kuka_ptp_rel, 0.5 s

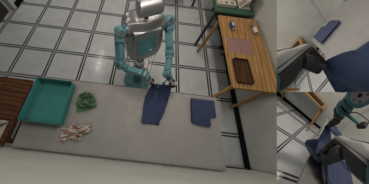R joints 28 16 -40 96 36 -68 -12, 449 -39 928, 0 0 -100, 60 80 0, 0, tips 11 44 123, 20 55 125, 3 58 126. L joints 38 1 -38 72 -15 -97 82, 538 146 928, 0 0 -100, -62 -78 0, 0, tips 14 -42 122, 16 -57 125, 3 -56 124. Torso joints 435. Base. Camera 940 -477 2195, -34 19 -92, 36 93 6

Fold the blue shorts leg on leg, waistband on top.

R: PTP_REL {A1 -2.48, A2 -0.23, A3 -1.19, A4 -2.26, A5 -1.13, A6 4.16, A7 -1.45}
L: PTP_REL {A1 -2.73, A2 0.20, A3 -0.36, A4 -1.47, A5 -1.19, A6 2.94, A7 2.37}
